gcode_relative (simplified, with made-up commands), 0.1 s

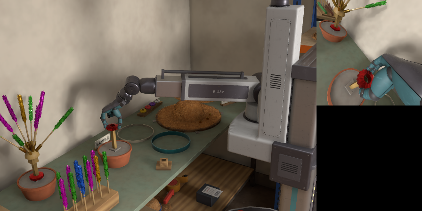R 623 371 953, 2 0 -100, 95 30 2, 49, tips 15 11 123, 24 76 123, 6 75 124, -8 29 68, -17 31 60. Base. Camera -449 1475 1696, 54 -74 -40, -82 -57 -5

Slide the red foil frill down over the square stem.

G91 G1 X-0.1 Y-0.2 Z-6.1 A1.0 B0.3 C0.0 S34.1
